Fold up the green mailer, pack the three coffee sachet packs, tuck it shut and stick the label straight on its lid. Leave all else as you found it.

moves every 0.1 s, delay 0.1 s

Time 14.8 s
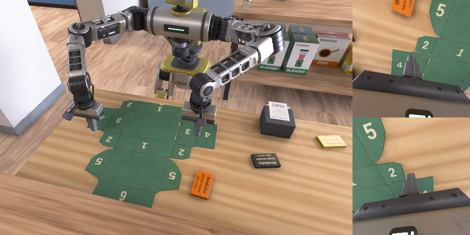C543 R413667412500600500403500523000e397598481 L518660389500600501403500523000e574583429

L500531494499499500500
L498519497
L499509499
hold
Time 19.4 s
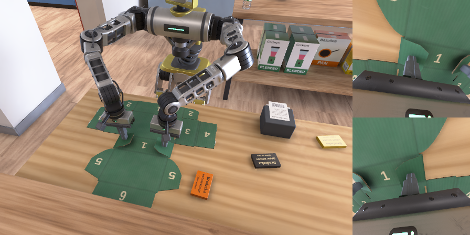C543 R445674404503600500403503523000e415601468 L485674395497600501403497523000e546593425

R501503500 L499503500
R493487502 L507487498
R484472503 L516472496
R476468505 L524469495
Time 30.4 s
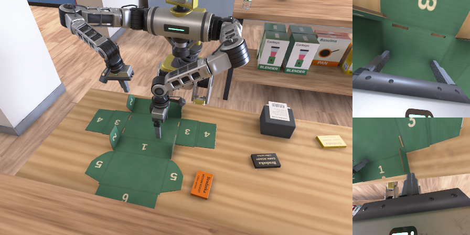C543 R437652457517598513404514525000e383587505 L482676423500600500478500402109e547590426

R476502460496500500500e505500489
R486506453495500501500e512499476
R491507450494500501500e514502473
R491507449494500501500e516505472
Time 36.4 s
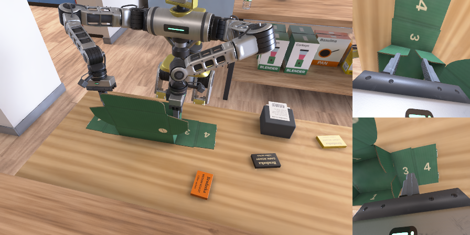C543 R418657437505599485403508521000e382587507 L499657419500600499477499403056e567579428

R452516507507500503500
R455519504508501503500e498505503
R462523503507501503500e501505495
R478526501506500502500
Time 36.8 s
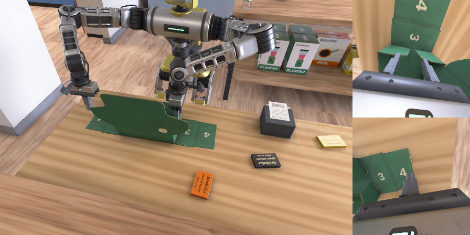C543 R399666440501600496403502522000e381590509 L499657419500600499477499403056e567579428

R494527500504500502500
R502525499502500502500
R504520498
R507511497
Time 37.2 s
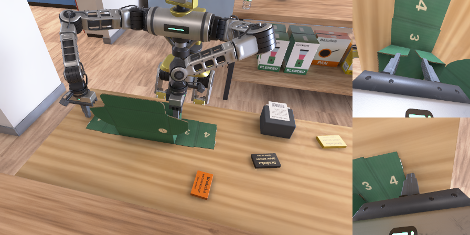C543 R398676440499600500402499522000e382594504 L499657419500600499477499403056e567579428

R510502497
R509494498
R507485498
R512472497
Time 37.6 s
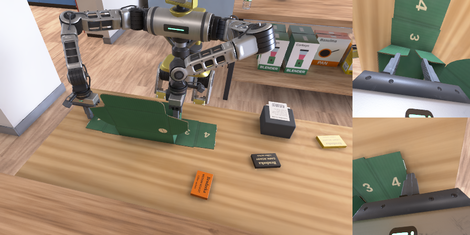C543 R400673439498600500403498522000e382593504 L499657419500600499477499403056e567579428

R517462495
R521467495
R521476495e505487494
R521480495
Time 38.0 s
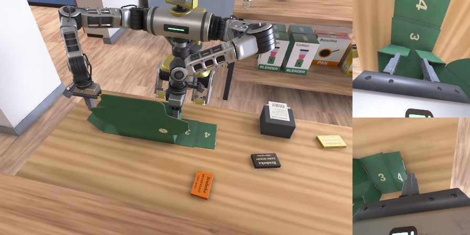C543 R407661438499600500402499522000e384587503 L499657419500600499477499403056e567579428

R516483496
R494498501
R471515506
R465528507
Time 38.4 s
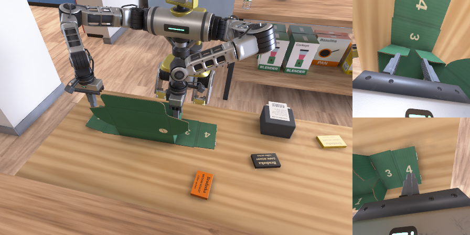C543 R402661439499600500402499522000e383587504 L499657419500600499477499403056e567579428

R473534505
R486533502
R496528500
R500518499500500500500e502504494
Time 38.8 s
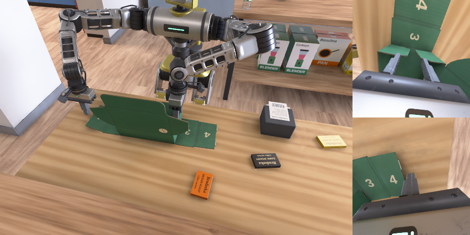C543 R397673440500600500402500522000e381593505 L499657419500600499477499403056e567579428

R500509500
R500503499
hold
hold
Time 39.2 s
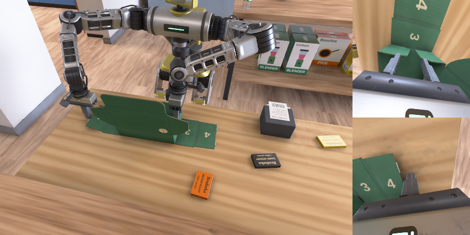C543 R397675440500600500402500522000e382593505 L499657419500600499477499403056e567579428

hold
R507499497 L501509502503500499497
R514495495 L502510503505500499493
R514480495 L502510503505500499500
R513464495 L502511503505500499490
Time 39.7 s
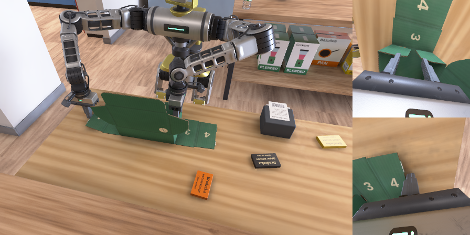C543 R401671439499600500402499522000e383592503 L499657420501600504477504403056e566580428

R520459494 L502511502505500499500
R528461493 L501509503505500499500
R534466493e510481488 L501509502
R538470492
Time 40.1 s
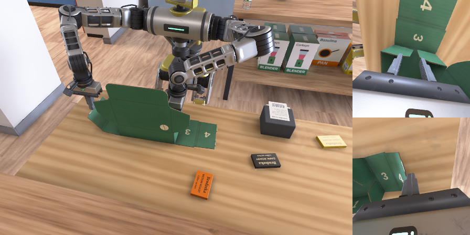C543 R410656436499600500402499522000e385584501 L499658421502600509477509403045e566581427

R540474491
R542478490499499500518
R541484491492499501500
R538491491485500502540e509486495
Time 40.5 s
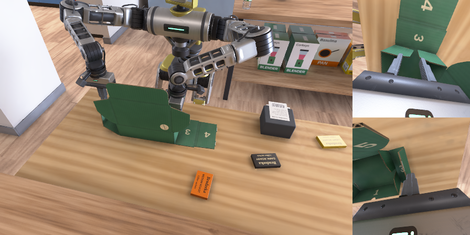C543 R430644432498600495402499521018e391578494 L499658421502600510477510403045e566581427

R534500492482500504524e508489495
R531507492482500504526e508496492
R521513495482500503500e503500496
R509518498483500503520
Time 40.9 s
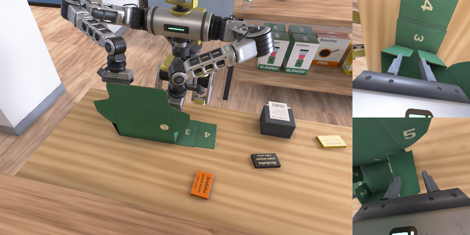C543 R443646429492594468402499522066e394575491 L499658421502600510477510403045e566581427

R503523500489500502500
R502524499495500501500
R501516499
hold
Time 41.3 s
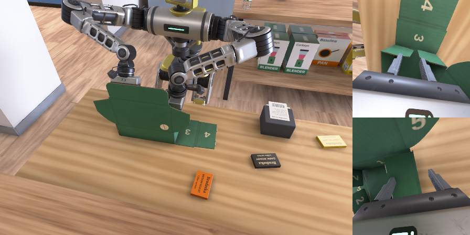C543 R444655429490590457402500522087e394579490 L499658421502600510477510403045e566581427

hold
R499508498 L501510501502500499496
R498515497500500500483 L501511500502500499490
R500518495 L501511500502500499500
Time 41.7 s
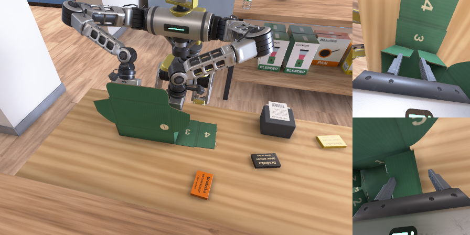C543 R444658429490590457402500522071e394581489 L499659421502599511478512403033e565582427

R503518494500500500480 L501510501502501500497
R502519493 L501511500503501500500
R500518494501500501495 L501510501503500499500
R499518496 L501510501
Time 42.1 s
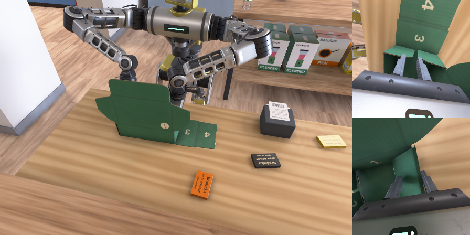C543 R445665427491590457402500521046e395585485 L499659421503599514477515404029e565583427

R498519496500500500496 L501511500
R498518498
R498516499500500500496
R497510499
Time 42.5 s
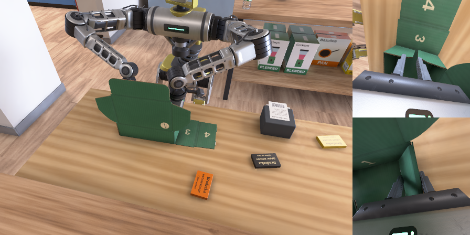C543 R444672426491590457402500521039e396589484 L499660421503599515477515404028e565583427

R497505500500500501486e500498500
R495501500
R496500500501500500490
R494500501501500501490
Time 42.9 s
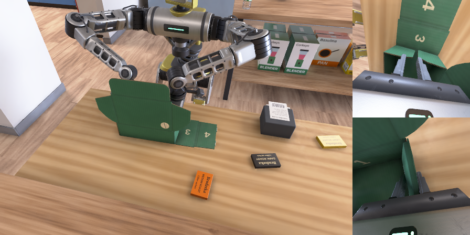C543 R443672426491590457402501521028e395589485 L499660421503599515477515404028e565583427

R493501501501500501490
R494501500501501502490
R496501500500501502490
R497501500500500502491
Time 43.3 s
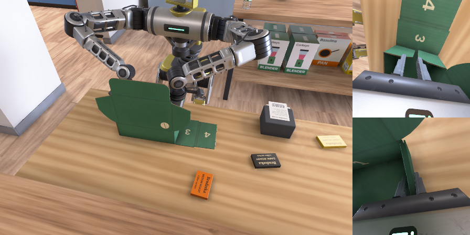C543 R442672427491590457402501522015e394589486 L499660421503599515477515404028e565583427

R498502499501500501493
R500502499501500501495
R500502499501500501495
R500502499501500500497
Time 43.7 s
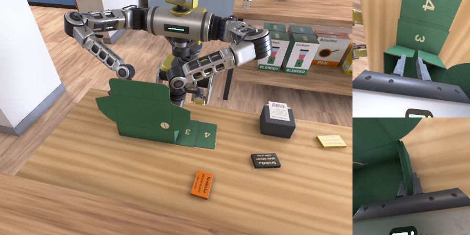C543 R441672427490590457402500521009e394589486 L499660421503599515477515404028e565583427

R500504499
R500507499
R500510499
R500514499500500500503
R500515499
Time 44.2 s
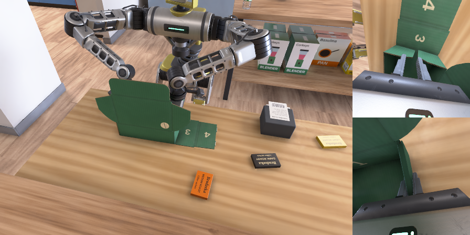C543 R441674427491590457402500521012e394590486 L499660421503599515477515404028e565583427

R500510498
R499513498
R499516498
R499518498500501501500
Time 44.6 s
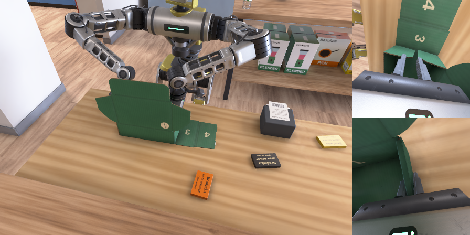C543 R441674427491590458402500521012e394590486 L499660421503599515477515404028e565583427

R499519498
R499519497
hold
hold
